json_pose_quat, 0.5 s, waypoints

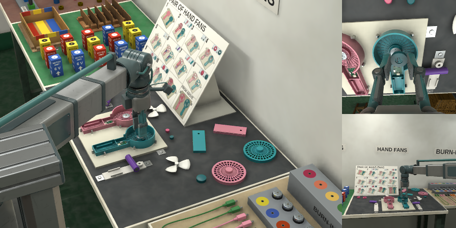R 459 -517 56, -1 0 -100, -100 0 1, 31. Camera -844 -40 1084, 75 -33 -58, -41 -91 -1
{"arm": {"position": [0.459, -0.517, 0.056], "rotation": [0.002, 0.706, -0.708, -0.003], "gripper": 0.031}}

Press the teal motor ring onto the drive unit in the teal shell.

{"arm": {"position": [0.466, -0.519, 0.045], "rotation": [0.000, 0.706, -0.708, -0.001], "gripper": 0.019}}
